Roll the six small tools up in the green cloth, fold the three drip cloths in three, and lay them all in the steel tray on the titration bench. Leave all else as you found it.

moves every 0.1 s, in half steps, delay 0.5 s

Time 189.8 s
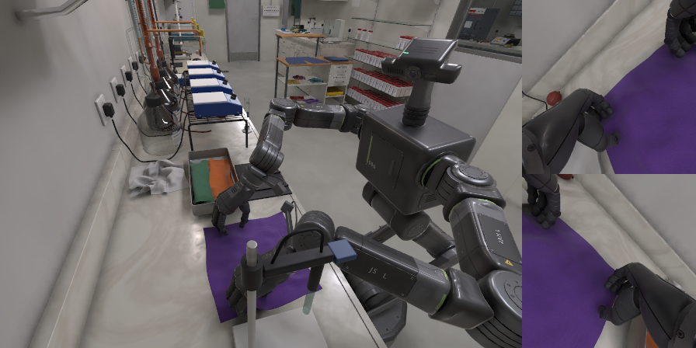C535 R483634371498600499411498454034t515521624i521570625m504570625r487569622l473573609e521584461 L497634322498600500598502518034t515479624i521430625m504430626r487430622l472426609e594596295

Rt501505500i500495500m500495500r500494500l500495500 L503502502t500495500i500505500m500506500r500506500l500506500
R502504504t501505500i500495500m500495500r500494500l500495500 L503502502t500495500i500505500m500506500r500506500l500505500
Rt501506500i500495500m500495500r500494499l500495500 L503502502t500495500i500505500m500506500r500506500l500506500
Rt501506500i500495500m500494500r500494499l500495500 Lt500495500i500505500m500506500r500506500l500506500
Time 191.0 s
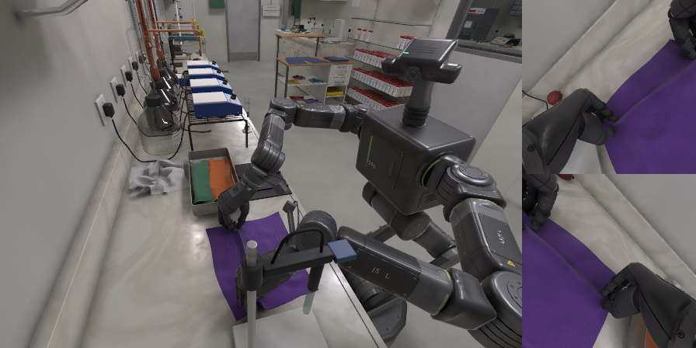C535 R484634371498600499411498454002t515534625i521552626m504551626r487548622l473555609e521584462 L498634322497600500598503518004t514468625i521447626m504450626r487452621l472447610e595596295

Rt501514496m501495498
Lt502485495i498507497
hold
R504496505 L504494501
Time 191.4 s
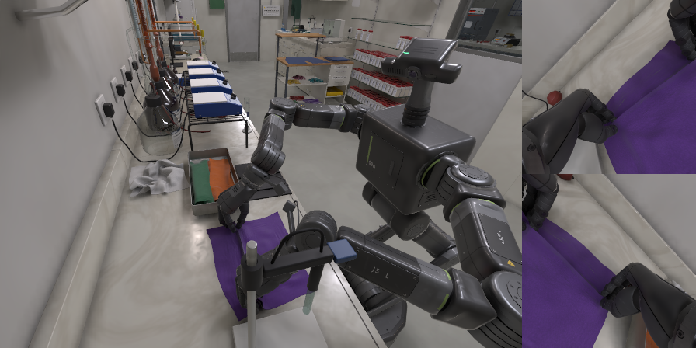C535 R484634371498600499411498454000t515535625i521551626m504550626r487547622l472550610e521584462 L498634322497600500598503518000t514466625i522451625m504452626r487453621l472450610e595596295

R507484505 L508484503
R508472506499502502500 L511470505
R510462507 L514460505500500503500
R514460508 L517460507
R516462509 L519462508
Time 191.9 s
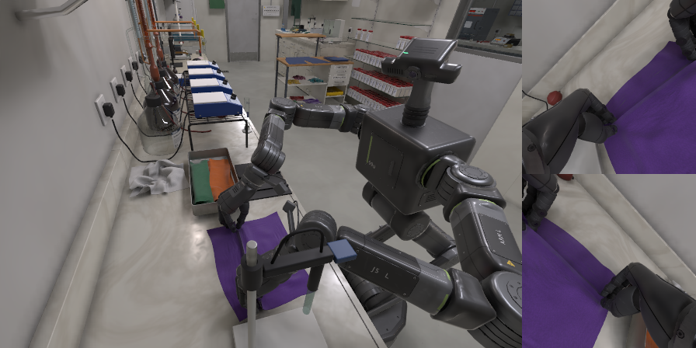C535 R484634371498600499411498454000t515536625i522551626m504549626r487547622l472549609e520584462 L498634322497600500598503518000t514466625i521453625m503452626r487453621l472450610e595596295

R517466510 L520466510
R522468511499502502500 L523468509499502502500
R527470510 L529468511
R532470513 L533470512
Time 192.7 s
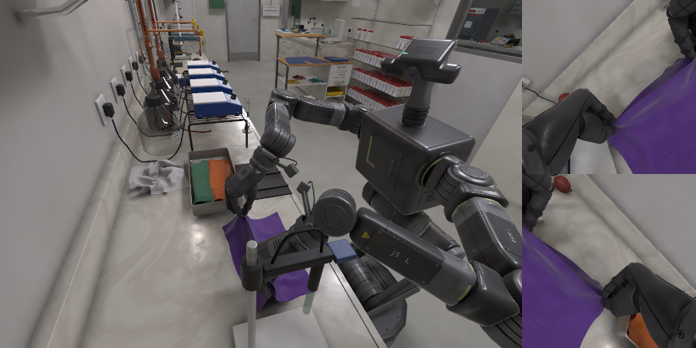C535 R489621374496600498410496456000t515537625i522551626m504549626r487547622l472549609e521577465 L505621324496600500598504517000t514466625i521453624m503452626r487453621l472450610e599593293

R530502514 L531502512
R530502514500502503500 L531504512e525494493
R528504513 L529504511500502500500e525498493
R526506511 L527504510e521500495
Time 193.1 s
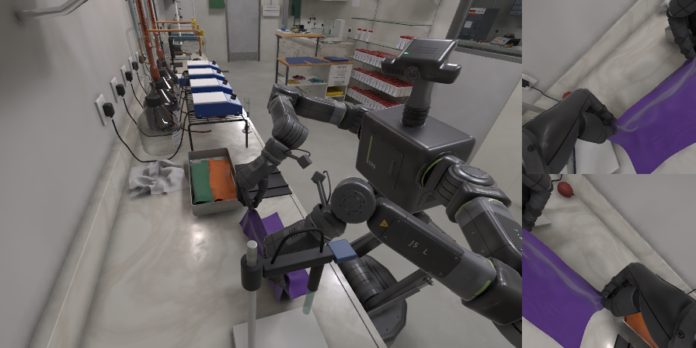C535 R497616376496600498410495457000t515537625i522551626m504549626r487547622l472549609e522574468 L512616327496600500598504517000t514466625i521453624m503452626r487453621l472450610e603591292

R526510511 L526510509e522504494
R526512511 L525510510
R525516513500502500500 L525516510500500500500
R523518512 L525518510
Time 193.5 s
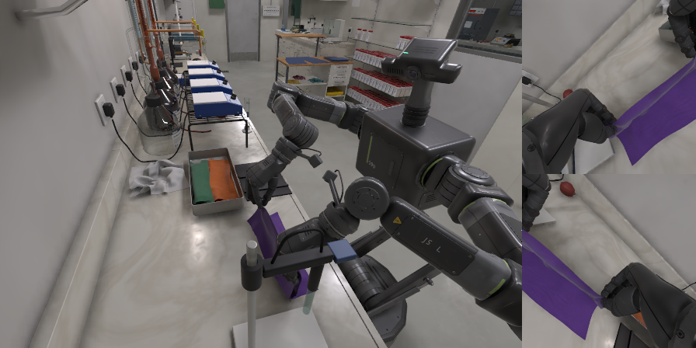C535 R503617378495600498409494458000t515537625i522551626m504549626r487547622l472549609e522572470 L518617329495600499598506517000t514466625i521453624m503452626r487453621l472450610e608591290

R520520510 L521518508
R517520507 L517518507
R511520505 L513520507
R507520505 L508520503
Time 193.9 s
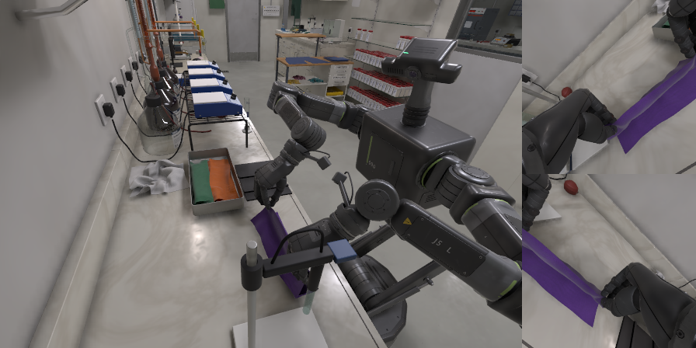C535 R508620380495600498409494458000t515537625i522551626m504549626r487547622l472549609e522572471 L524620331494600499598506516000t514466625i521453624m503452626r487453621l472450610e612591289

R507520505 L505518503500500503500
R507520505 L505520503
R504518505499500502500 L505518503
R502516504 L505516503
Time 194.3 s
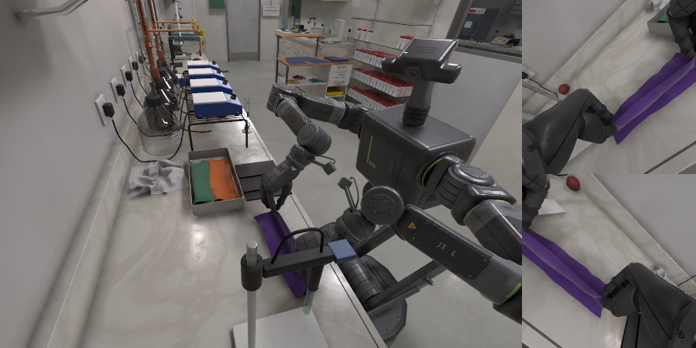C535 R512624382495600498409494459000t515537625i522551626m504549626r487547622l472549609e521574471 L528624332494600499598506516000t514466625i521453624m503452626r487453621l472450610e616593288

R502514504 L503514502
R503512502 L502510501
L502506501
hold
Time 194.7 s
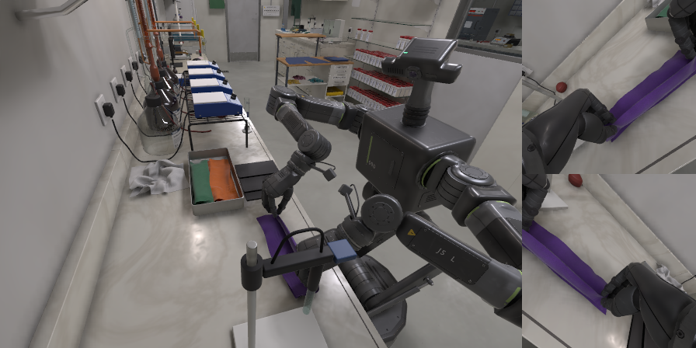C535 R513629382495600498409494459000t515537625i522551626m504549626r487547622l472549609e521576471 L528629332493600499598507517000t514466625i521453624m503452626r487453621l472450610e618594288

hold
hold
hold
R505496503 L503492502
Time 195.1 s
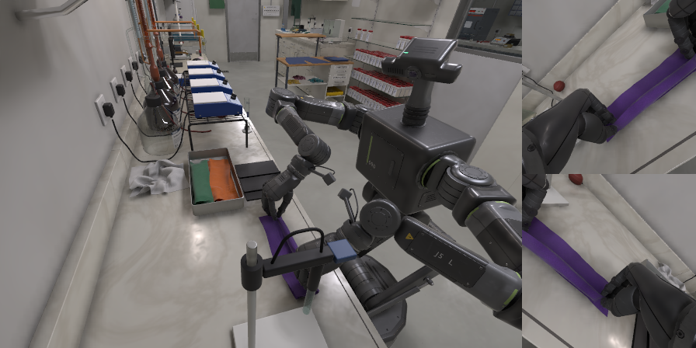C535 R514632382494600497409493459000t515537625i522551626m504549626r487547622l472549609e520578471 L529632333493600499598507516000t513466625i521453624m503452626r487453621l472450610e618595288

R507490505499502502500 L508488503499500502500
R511486505 L510484503
R514484505499500504500 L512484504499502504500
R514486508 L513486507499502504500
R514488508498500503500 L513490507
R514496508 L511496505499500502500
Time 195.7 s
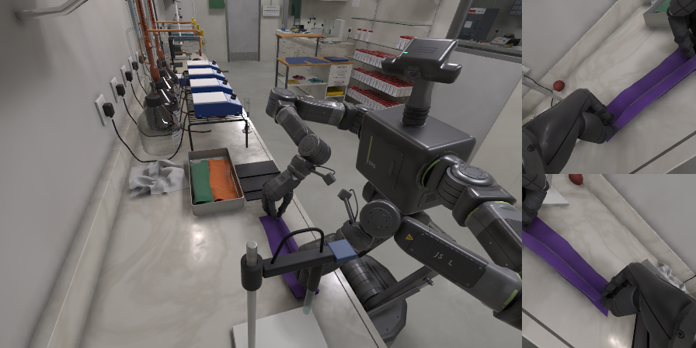C535 R514632382494600497409493459000t515537625i522551626m504549626r487547622l472549609e520578471 L529632333493600499598507516000t513466625i521453624m503452626r487453621l472450610e618595288

R515504506499500502500 L514502505499500504500
R515508506 L517508504
R518510506499500502500 L517510507
R515512506 L514510505
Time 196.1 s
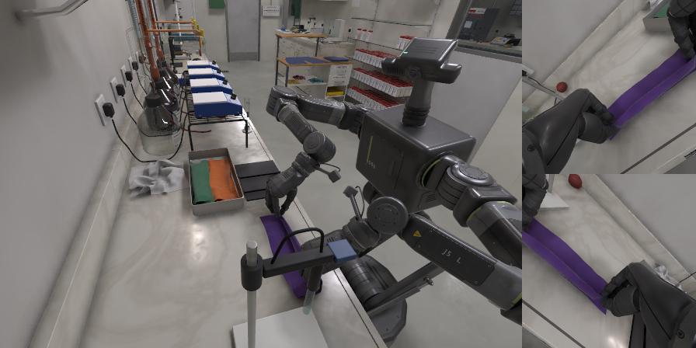C535 R516629383492600497409491459000t515537625i522551626m504549626r487547622l472549609e521576471 L531629333491600499598509516000t513466625i521453624m503452626r487453621l472450610e621595288

R511510505 L511508505
R507506505 L507504505
hold
hold
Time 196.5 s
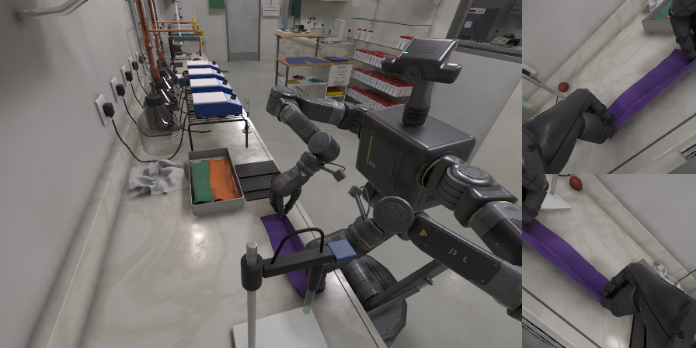C535 R519630384490599496409489460000t515537625i522551626m504549626r487547622l472549609e521576471 L534630334489599499598511516000t513466625i521453624m503452626r487453621l472450610e624595288

L502498501
hold
hold
hold
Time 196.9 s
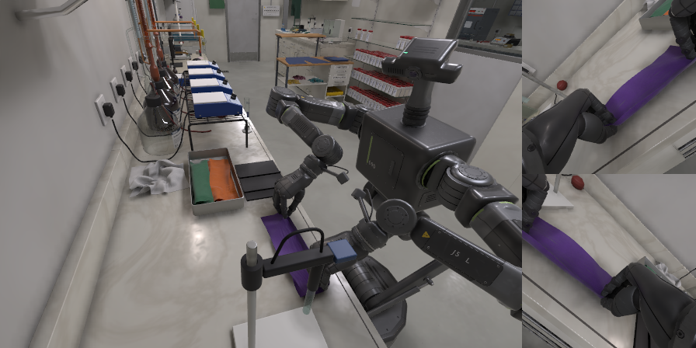C535 R522632384490599495409489460000t515537625i522551626m504549626r487547622l472549609e521577471 L536632334489599499598511516000t513466625i521453624m503452626r487453621l472450610e625596287

R501498506
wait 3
R505498503t501511497i499493498m500497498 L506498502t502486496i500505498m501503498r500499501
R511498505501500498500t500508498i499497499m500500499r500503500l500503500 L511498505500500497500t502489497i500501499m501500498r500497501l500497500
R515498506502500497500t500499499i499506499m500509499r500508500l499509500 L515498506t502498499i500491501m500490500r500489501l500493500
R515498506502500497500t499502499i499503499m500505499r500507500l500504499 L515498506501500496500t501495499i500493501m500495499r500494500l500495500
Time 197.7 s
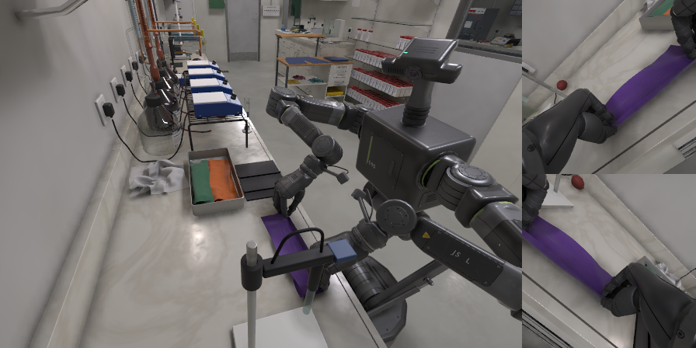C535 R522632385490599495409489460000t515537625i522551626m504549626r487547622l472549609e521577471 L536632334489599499598511516000t513466625i521453625m503452626r487453621l472450610e625596287

R514498505502500497500t499496499i500510499m500510499r501508500l500509500 L514496505501500496500t501501499i500488499m500491499r500492499l500493500
R511496505501500496500t500498500i500505500m500504500r500505500l500505500 L511494505501500496500t501500500i500494499m500496499r500498499
R508488503502500494500t500492500i500508500m500508500r500509500l500508500 L507488505501500496500t500506500i500492500m500493500r500493500l500494500
R506480502t500496500i500502500m500503500r500505500l500505500 L505480503501502496500t500504501i500497501m500497501r500496500l500494500
R503476500502502497500t500492500i500507500m500507500r500509500l500509500 L503476502501502496500t500509500i500493500m500493500r500491500l500490500
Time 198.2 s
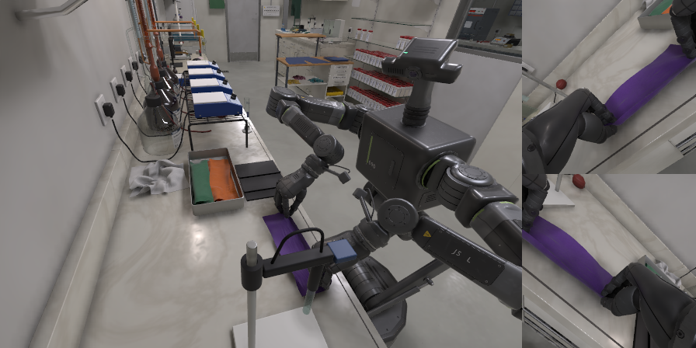C535 R523632385491600496409490460000t515538625i521553626m504552626r487550622l472552609e521577471 L538632335490599499598510516000t514464625i521450625m504449626r487449622l472448609e626596287

R502476501501504496500t500497500i500503500m500503500r500503500l500504500 L500476503501502496500t500503500i500498500m500498500r500497500l500496500
R496480499501504496500t500494500i500506500m500506500r500506500l500506500 L496480502501504496500t500507500i500494500m500494500r500493500l501493500
R487488498502504497500t500497500i500502500m500503500r500502500l500503500 L490488500501506496500t500502500i500498500m500498500r500498500l501498500
R479494495502504497500t500495500i500504500m500504500r500504500l500505500 L482492497501506496500t500505500i500495500m500495500r500495500l500495500
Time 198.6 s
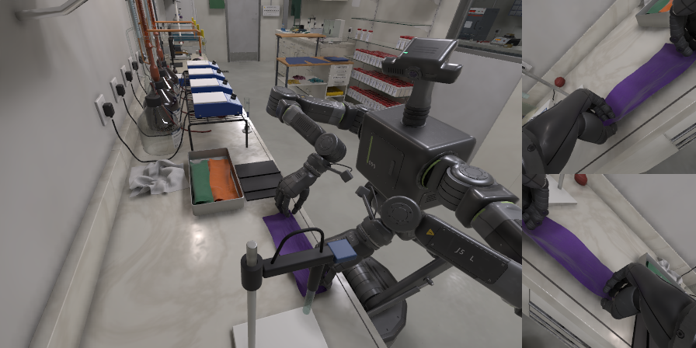C535 R526632386495600498409494460011t515534624i521560625m504560625r487559622l472561609e521577471 L540632335494600499598506516009t515464624i521440625m504441625r487442621l472440609e626595287

R471494492500506497500m500503500r500503500 L475494494500506497500t500502500i500499500m500498500r500499500l500498500
R464494492500506497500t500497500i500503500m500503500r500503500l500503500 L470494493500508497500t500504500i500496500m500496500r500496500l500496500
R460494491501506498500t500497500i500503500m500503500r500503500l500503500 L466494496500508497500i500498500r500498500l500498500
R463496490501506498500 L466496496500508497500t500504500i500496500m500496500r500496500l500496500e476494503
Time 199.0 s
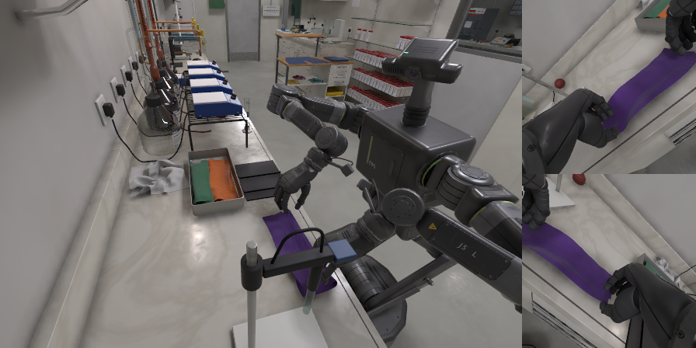C535 R526627386497600499408497461022t515529624i521566625m504566625r487566622l472568609e521574470 L540627335496600500599504514020t515471624i521435625m504436625r487435621l472433610e625594287

R463496490500506497500t500497500i500503500m500503500r500503500l500503500 L467496494500508497500i500498500m500498500r500498500l500498500
R467496494500506497500 L473494493500506500500t500503500i500497500m500497500r500497500l500497500
R476498495500504500500 L481496496500504500500
R488498499 L490498500
